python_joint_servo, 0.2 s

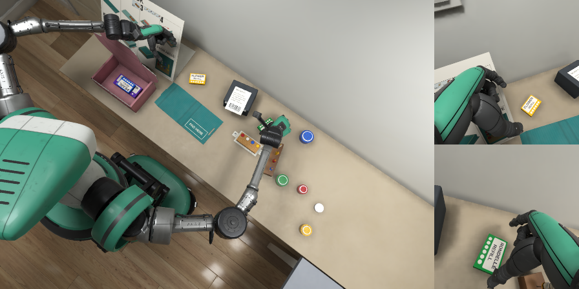R joints 80 59 -83 73 -108 41 -139, 656 -378 52, 7 24 -97, 96 -28 0, 72, tips 15 -12 123, 15 106 123, 6 44 74, -10 40 66, -21 39 59. L joints -40 136 44 101 103 -28 60, 594 120 231, 1 -47 -88, -100 -1 -1, 50, tips 15 -2 124, 15 -91 125, 6 -43 74, -10 -40 66, -22 -39 59. Torso joints 233. Base. Camera 236 -394 1162, 18 14 -97, 60 -80 0
right.servo_j([1.405, 1.030, -1.455, 1.270, -1.883, 0.719, -2.422])
right.gripper.move(0.072)
right.move_thumb(0.015, -0.012, 0.123)
right.move_index(0.015, 0.106, 0.123)
right.move_middle(0.006, 0.044, 0.074)
right.move_ring(-0.010, 0.040, 0.066)
right.move_little(-0.021, 0.039, 0.059)
left.servo_j([-0.703, 2.367, 0.762, 1.764, 1.795, -0.482, 1.046])
left.gripper.move(0.050)
left.move_thumb(0.015, -0.002, 0.124)
left.move_index(0.015, -0.091, 0.125)
left.move_middle(0.006, -0.043, 0.074)
left.move_ring(-0.010, -0.040, 0.066)
left.move_little(-0.022, -0.039, 0.059)
torso.move(0.233)
base.move(0.000, 0.000, 0.000)

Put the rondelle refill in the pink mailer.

right.servo_j([1.378, 1.030, -1.465, 1.284, -1.913, 0.689, -2.386])
right.gripper.move(0.059)
right.move_thumb(0.015, -0.002, 0.125)
right.move_index(0.015, 0.091, 0.125)
right.move_little(-0.021, 0.040, 0.059)
left.move_ring(-0.010, -0.040, 0.065)
left.move_little(-0.021, -0.039, 0.058)
